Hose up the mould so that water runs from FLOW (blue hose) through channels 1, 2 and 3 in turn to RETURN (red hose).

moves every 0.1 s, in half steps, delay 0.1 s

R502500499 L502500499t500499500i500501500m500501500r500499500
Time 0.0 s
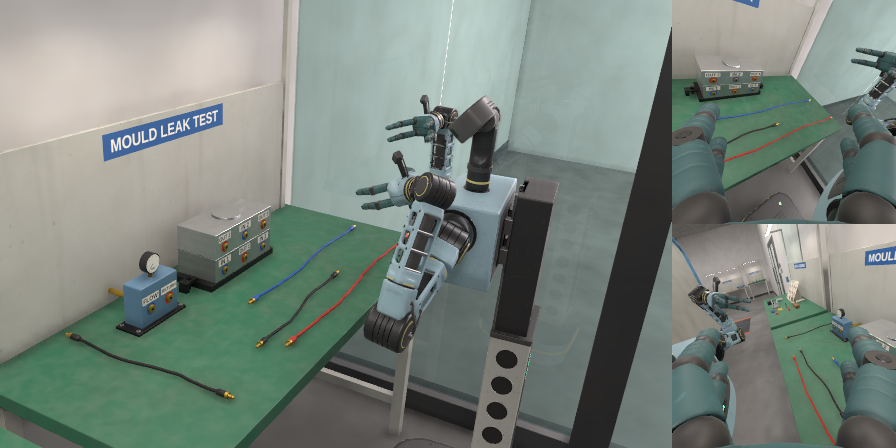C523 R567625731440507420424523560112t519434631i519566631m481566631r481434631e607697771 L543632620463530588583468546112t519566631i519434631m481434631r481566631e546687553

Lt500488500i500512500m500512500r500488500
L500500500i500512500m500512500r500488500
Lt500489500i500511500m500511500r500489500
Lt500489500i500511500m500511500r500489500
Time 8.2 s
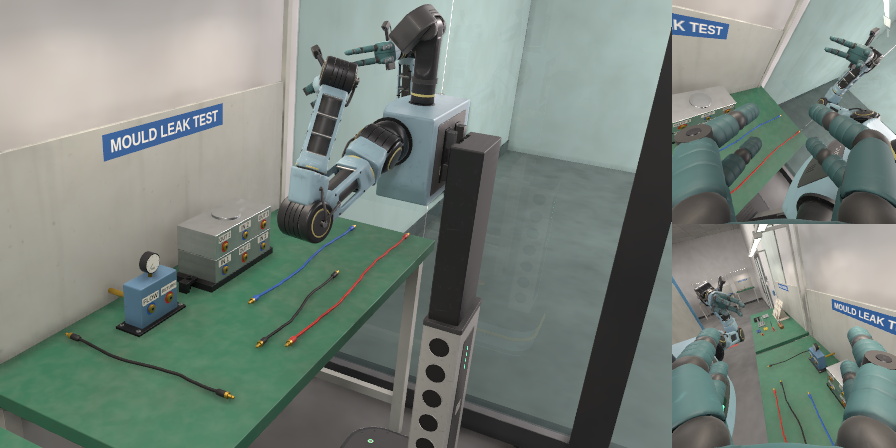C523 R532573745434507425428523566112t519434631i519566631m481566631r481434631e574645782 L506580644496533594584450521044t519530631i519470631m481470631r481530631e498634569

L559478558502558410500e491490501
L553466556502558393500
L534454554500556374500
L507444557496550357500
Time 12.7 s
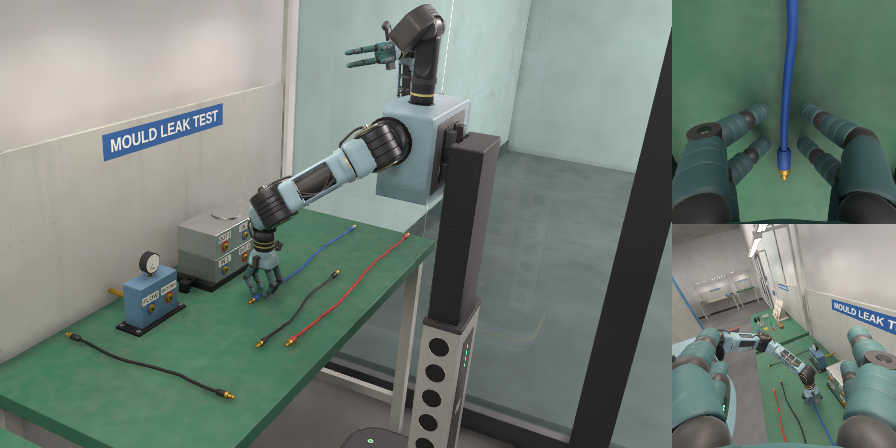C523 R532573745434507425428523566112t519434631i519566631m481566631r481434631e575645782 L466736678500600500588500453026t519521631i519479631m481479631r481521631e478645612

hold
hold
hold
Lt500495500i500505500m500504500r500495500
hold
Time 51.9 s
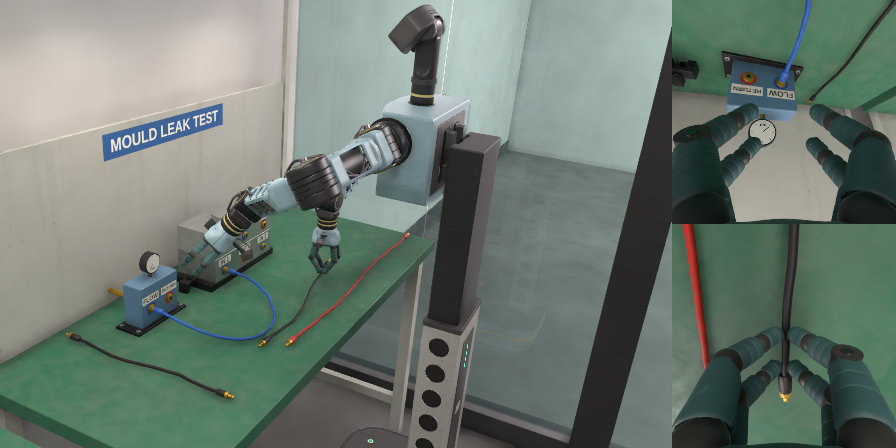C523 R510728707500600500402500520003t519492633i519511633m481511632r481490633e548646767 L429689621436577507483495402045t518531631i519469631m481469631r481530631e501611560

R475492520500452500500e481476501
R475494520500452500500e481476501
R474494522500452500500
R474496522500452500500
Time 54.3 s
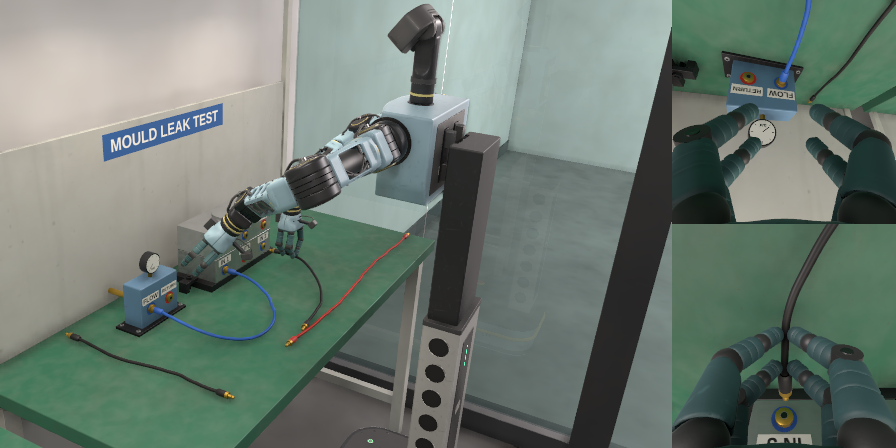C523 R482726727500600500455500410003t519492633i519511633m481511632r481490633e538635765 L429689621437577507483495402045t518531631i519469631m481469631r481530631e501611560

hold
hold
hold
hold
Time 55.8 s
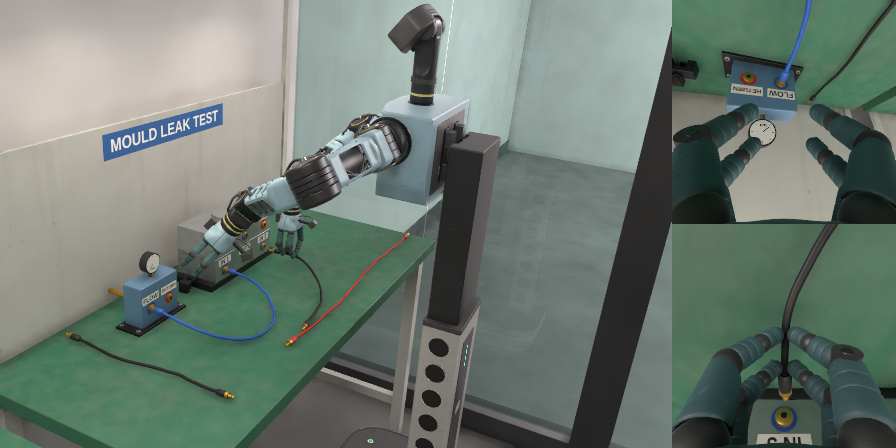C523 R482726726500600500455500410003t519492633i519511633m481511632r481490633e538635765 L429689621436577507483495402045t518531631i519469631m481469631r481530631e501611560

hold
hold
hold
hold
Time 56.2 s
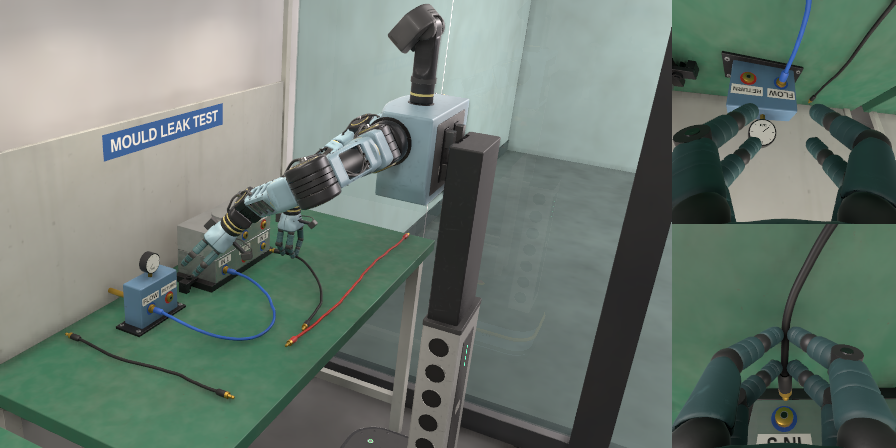C523 R482726726500600500455500410003t519492633i519511633m481511632r481490633e538635765 L429689621436577507483495402045t518531631i519469631m481469631r481530631e501611560

hold
hold
hold
hold
R498500504502500503500
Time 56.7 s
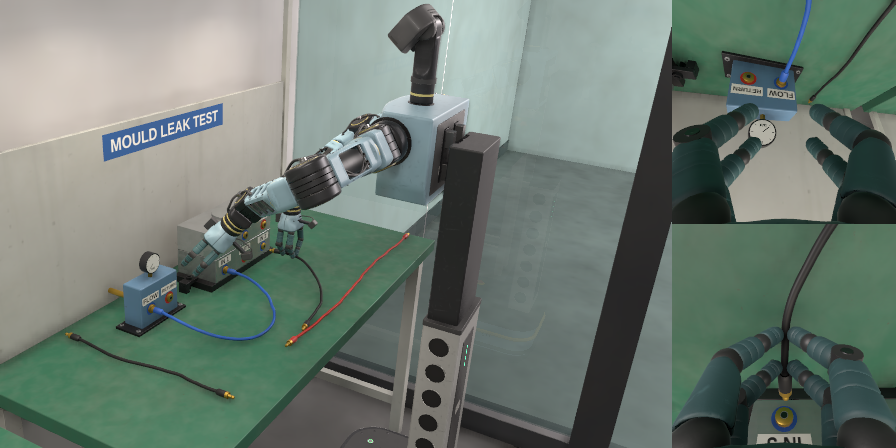C523 R482726726500600500455500410003t519492633i519511633m481511632r481491633e538635765 L429689621436577507483495402045t518531631i519469631m481469631r481530631e501611560

R495500506503502508500
R491500509505502511500
R491500509507502513500
R489500508505502511500
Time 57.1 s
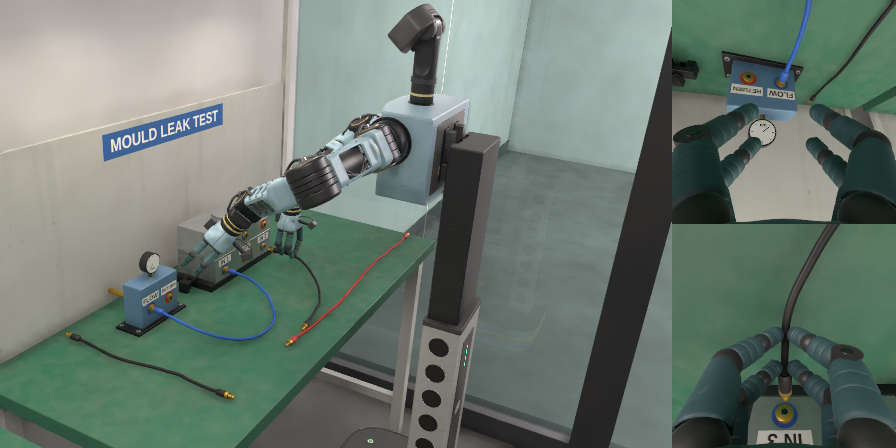C523 R481726727497600501455500411003t519492633i519511633m481511632r481491633e538634765 L429689621436577507483495402045t518531631i519469631m481469631r481530631e501611560

R489500508504502509500
R487498509
R487498509
R487498509
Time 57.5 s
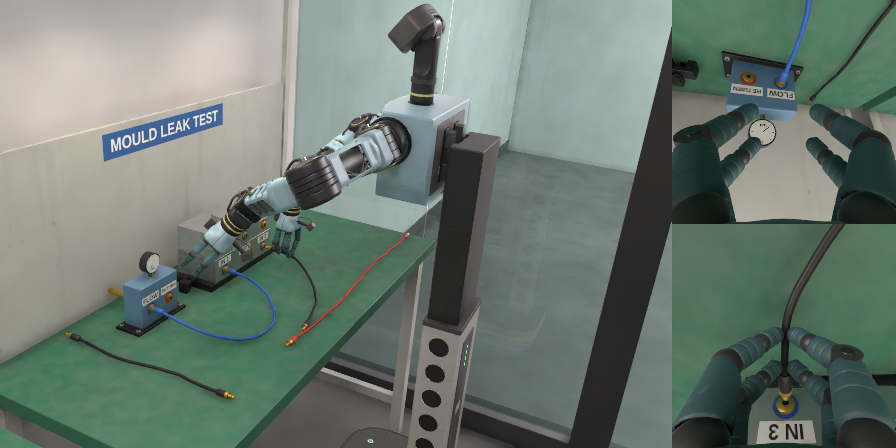C523 R479727728492600504454500411003t519492633i519511633m481511632r481491633e538634765 L429689621436577507483495402045t518531631i519469631m481469631r481530631e501611560

R489500508501500502500
hold
R496498505
hold
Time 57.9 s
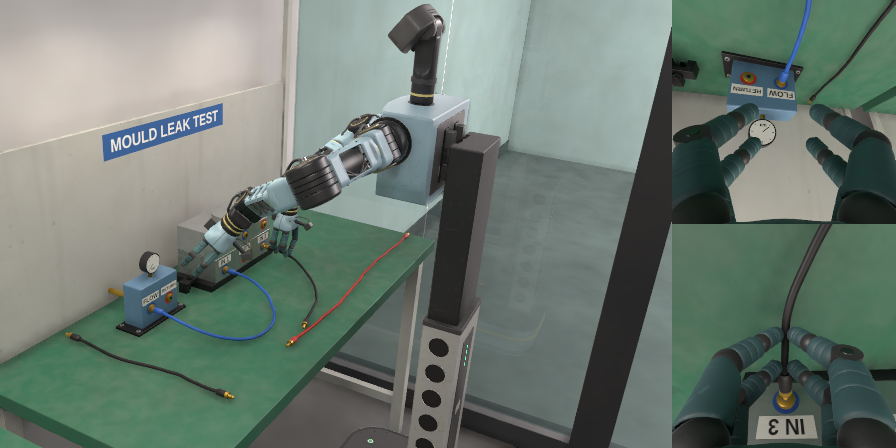C523 R477727729492600505454500411003t519492633i519511633m481511632r481491633e537635764 L429689621436577507483495402045t518531631i519469631m481469631r481530631e501611560

L501500502
hold
hold
R492498506
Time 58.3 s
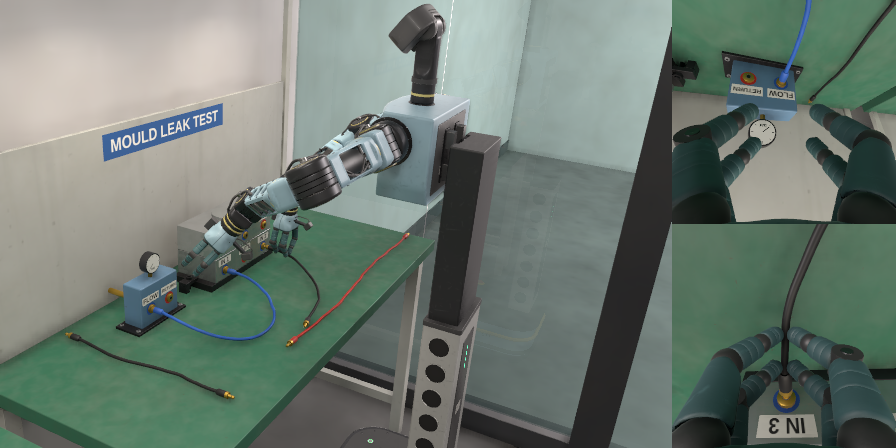C523 R476727730491600505454500411003t519492633i519511633m481511632r481491633e537635764 L429689621436577507483495402045t518531631i519469631m481469631r481530631e501611560

R484498512
R479498515
R476500518
R471498518
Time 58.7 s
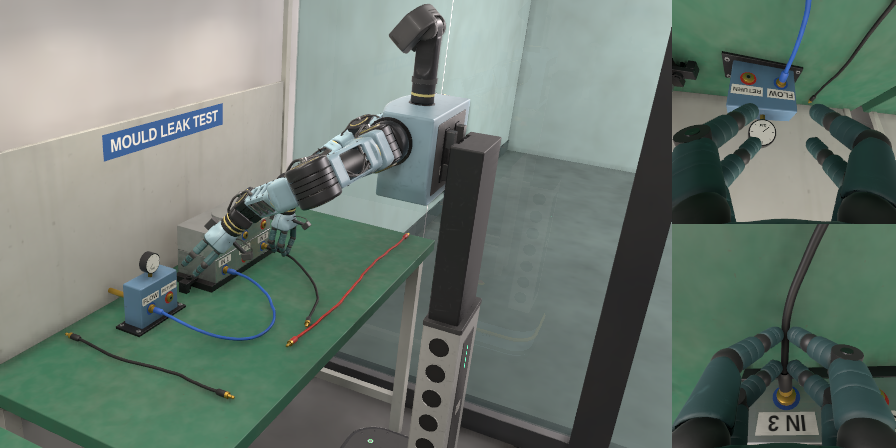C523 R475727731492600505454500411003t519492633i519511633m481511632r481491633e537635763 L429689621436577507483495402045t518531631i519469631m481469631r481530631e501611560

R470498519
R474498519
R478498518
hold
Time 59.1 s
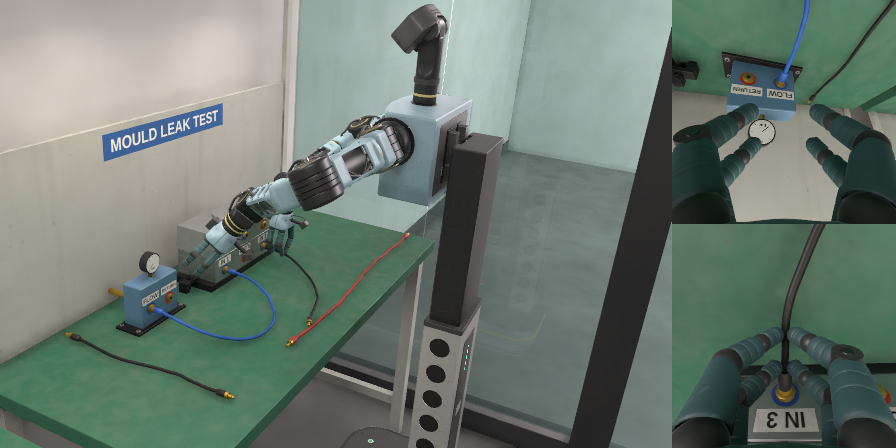C523 R473727731492600504454500411003t519492633i519511633m481511632r481491633e536636761 L430689620436577507483495402045t518531631i519469631m481469631r481530631e501611560

hold
hold
R491498509
R504498502
R509498499e504490512
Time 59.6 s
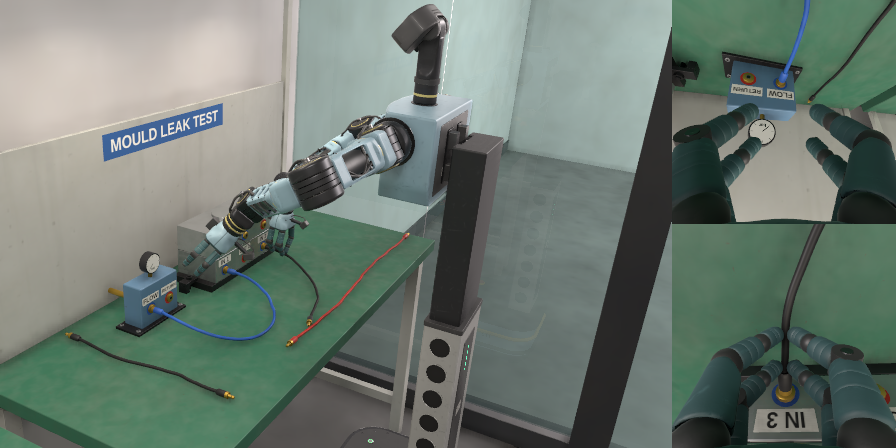C523 R474726731492600504454500411003t519492633i519511633m481511632r481491632e536636761 L430689620436577507483495402045t518531631i519469631m481469631r481530631e501611560

R512500496e503490510
hold
hold
hold
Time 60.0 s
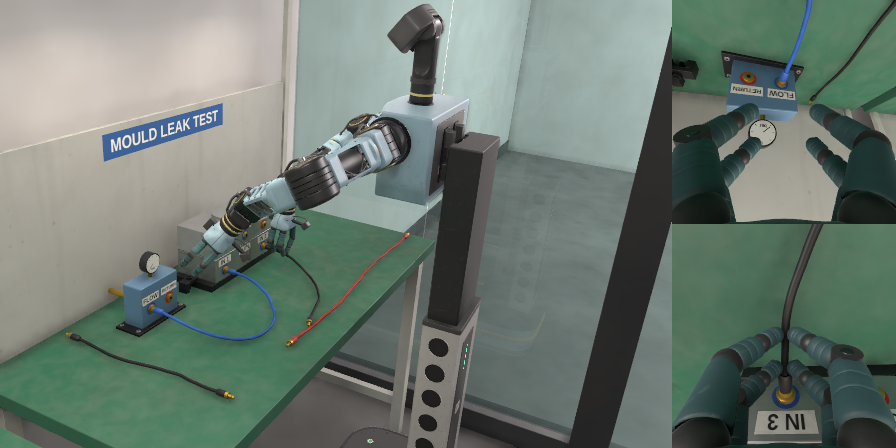C523 R474727731491599505454500411003t519492633i519511633m481511632r481491632e536634763 L428689621437577507483495402045t518531631i519469631m481469631r481530631e501611560

R506498498
hold
hold
R503500500t500533476i500454461m500455462r500544461 L504496502502496499500
R500500503t500514489i500475483m500476483r500524483 L505496504505492496500
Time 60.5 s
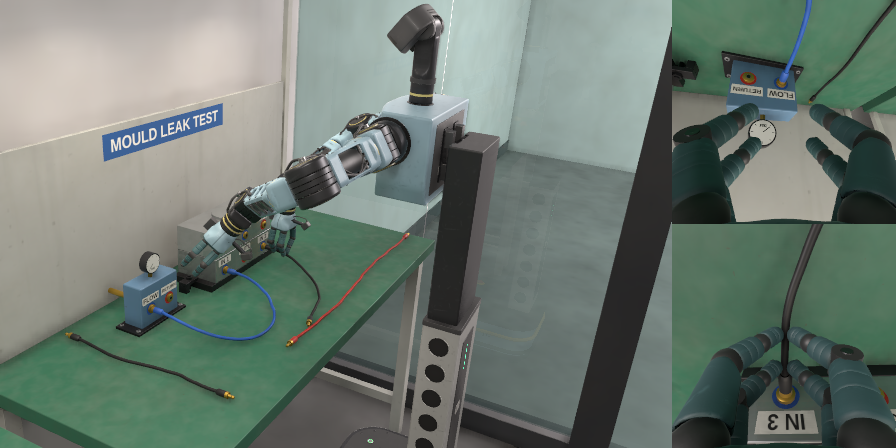C523 R475727730491599505454500411003t519492633i519511633m481511632r481491633e537634763 L429689621437577507483495402045t518531631i519469631m481469631r481530631e501611560

Rt500488498i500506497m500507497r500492497 L508496504511484492500
R501496502t500479499i500520499m500519499r500480499 L510498507515476487500
R506482498t500477500i500524500m500522500r500477500 L517502513520470483500
R514468495500500503500t500486500m500517500r500483500 L526506518520466480500
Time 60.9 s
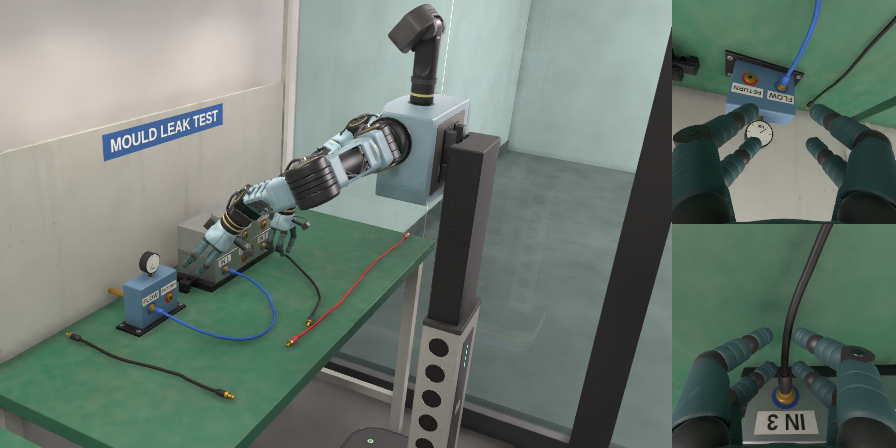C523 R474727731491599505454500411026t519478631i519520631m481520631r481480631e536634763 L430689621440580506492502400045t518531631i519469631m481469631r481530631e501611561

R520460493499502513500t500496500i500507500m500507500r500493500 L544514523520464480500
R524458495500504524500i500501500m500501500r500499500 L560522528520462480500
R529466509500506534500i500498500 L575530532519460479500
R533474528501506539500 L583534536519460479500
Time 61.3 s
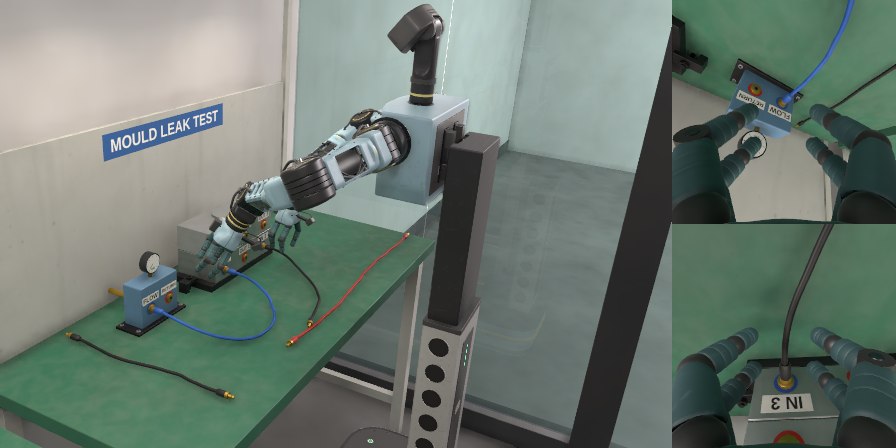C523 R477721730483598505453497412046t519469631i519531631m481531631r481469631e539631768 L437692625448585504514513402045t518531631i519469631m481469631r481530631e499612562

R544474557505508534500 L590536539516460478500
R555468583510508525500e578472570 L590538539516460478500
R562460603513508518500e584464568 L591538540516460478500
R565458611515510514500e590462563 L590540539518460480500
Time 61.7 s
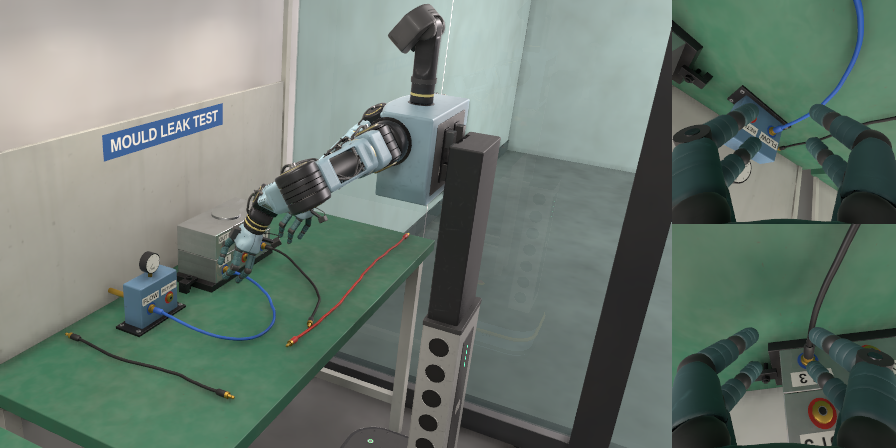C523 R482717737467594509451491414045t519470631i519530631m481530631r481470631e549628779 L449697630457590502535519408045t518531631i519469631m481470631r481530631e496615564

R568458611515510514500e597464556 L590538539518460480500e476522522
R569456613515510514500e604466548 L591538538518460480500
R568456614517510513500e609464542 L589538537516460478500
R568456614517510513500 L586538534515458479500
